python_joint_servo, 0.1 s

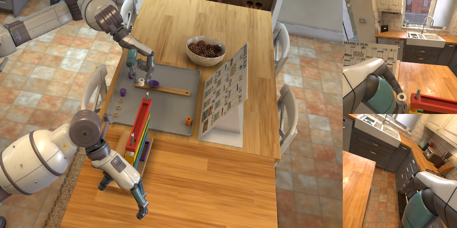R joints 143 65 -73 87 67 -98 43, 777 -554 288, 0 0 -100, 87 -50 0, 119, tips 21 -14 152, 30 130 154, 6 130 155. L joints 141 41 -75 106 75 -74 93, 785 13 291, 12 -56 -82, -97 -22 1, 7, tips 22 -39 153, 24 -77 155, 9 -56 79. Torso joints 285. Base. Camera 816 -1384 1345, 6 75 -65, 99 3 12
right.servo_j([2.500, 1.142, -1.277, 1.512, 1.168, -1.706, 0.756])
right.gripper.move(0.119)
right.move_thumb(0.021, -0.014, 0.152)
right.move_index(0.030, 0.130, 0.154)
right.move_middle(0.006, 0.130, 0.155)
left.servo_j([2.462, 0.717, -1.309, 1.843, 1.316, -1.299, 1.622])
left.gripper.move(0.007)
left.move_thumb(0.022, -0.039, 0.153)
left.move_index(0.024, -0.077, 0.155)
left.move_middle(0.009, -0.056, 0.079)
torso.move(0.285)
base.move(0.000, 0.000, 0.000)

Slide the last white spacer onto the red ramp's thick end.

right.servo_j([2.499, 1.142, -1.277, 1.513, 1.168, -1.705, 0.758])
left.servo_j([2.501, 0.660, -1.314, 1.796, 1.308, -1.330, 1.659])
left.gripper.move(0.000)
left.move_thumb(0.023, -0.046, 0.152)
left.move_index(0.025, -0.069, 0.153)
torso.move(0.286)
